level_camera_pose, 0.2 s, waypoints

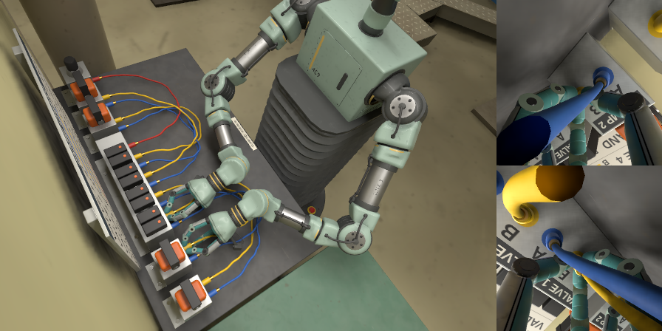R -98 910 309, -77 34 -53, 63 29 -72, 9, tips 0 -12 145, 11 6 145, -10 7 146. L -37 912 213, -81 34 -48, 40 -29 -87, 8, tips 0 11 146, 10 -5 146, -11 -9 146. Base. Camera 962, 13 87 47, 99 -15 0
R475728327423534447563529428009t500500500i500500500m500500500 L491728303419534452540471413008t500500500i500500500m500500500 B500500500

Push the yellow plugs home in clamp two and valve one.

R476728328423534447563529428016t500522487i474485479m527482479 L491728304419534452540471413018t500477486i472516478m527519478 B501500500
